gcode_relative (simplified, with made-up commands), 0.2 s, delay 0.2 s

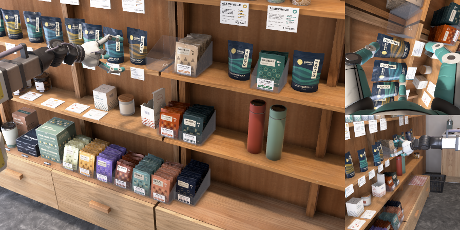R 123 765 385, 34 89 -29, -26 -21 -94, 108, tips 0 -62 147, 54 31 146, -54 31 146. Camera 1047 -436 955, -43 76 -49, 88 48 -3

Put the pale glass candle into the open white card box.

G91 G1 X-39.9 Y10.9 Z6.8 A0.8 B-3.4 C4.2 S108.7
